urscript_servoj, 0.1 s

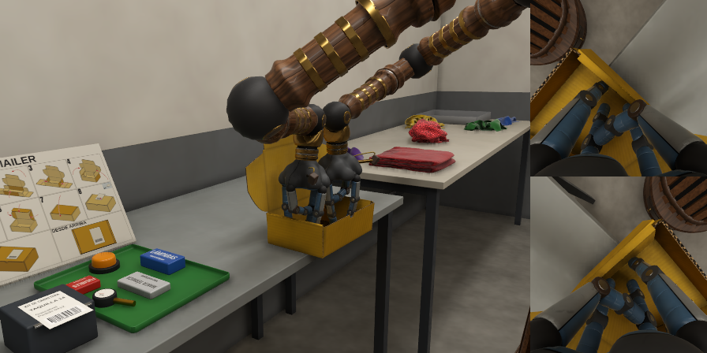R joints 35 69 -118 108 59 -79 -4, 519 -96 831, 0 -11 -99, 4 99 -11, 0, tips 0 34 123, 32 5 189, -1 36 190, -28 5 189. L joints 40 57 -109 107 50 -93 -17, 529 104 836, 1 16 -99, 4 99 16, 0, tips 0 -33 126, 32 -6 189, -1 -38 191, -31 -6 189. Torso joints 457. Base. Camera -123 1105 1255, 59 -77 -23, -80 -60 -2
servoj([0.6086, 1.1993, -2.0541, 1.8915, 1.0283, -1.3844, -0.0689]) # right
rq_move(255) # right
set_thumb([0.000, 0.034, 0.123]) # right
set_index([0.032, 0.005, 0.189]) # right
set_middle([-0.001, 0.036, 0.190]) # right
set_ring([-0.028, 0.005, 0.189]) # right
servoj([0.6923, 0.9987, -1.9049, 1.8759, 0.8724, -1.6223, -0.2962]) # left
rq_move(255) # left
set_thumb([0.000, -0.033, 0.126]) # left
set_index([0.032, -0.006, 0.189]) # left
set_middle([-0.001, -0.038, 0.191]) # left
set_ring([-0.031, -0.006, 0.189]) # left
set_torso([0.457])
set_base([0.000, 0.000, 0.0000])

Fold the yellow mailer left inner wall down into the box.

servoj([0.5741, 1.2238, -2.0708, 1.8765, 1.0516, -1.4434, -0.0442]) # right
set_thumb([0.000, 0.034, 0.121]) # right
set_middle([-0.001, 0.032, 0.190]) # right
set_ring([-0.032, 0.002, 0.190]) # right
servoj([0.7001, 1.0057, -1.9211, 1.8694, 0.8647, -1.6347, -0.2957]) # left
set_thumb([0.000, -0.035, 0.121]) # left
set_index([0.031, -0.005, 0.189]) # left
set_middle([-0.001, -0.032, 0.189]) # left
set_ring([-0.032, -0.003, 0.190]) # left
set_base([0.000, 0.000, -0.0001])
